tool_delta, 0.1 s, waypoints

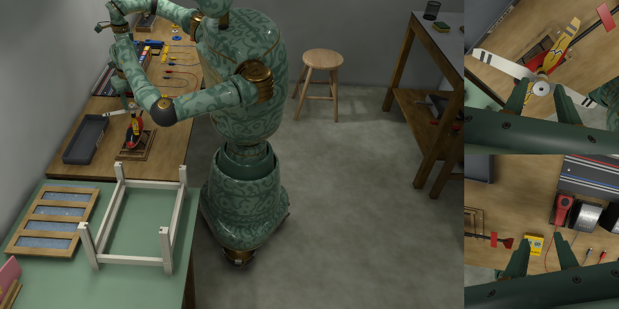R -430 793 1539, -1 100 0, -37 0 93, 38. L -351 831 1250, 0 100 -1, 82 1 57, 40. Base. Camera 1768, 1 65 76, 100 -2 0

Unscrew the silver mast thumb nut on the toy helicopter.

R500500500500500500500 L500500501500500492480 B499500500
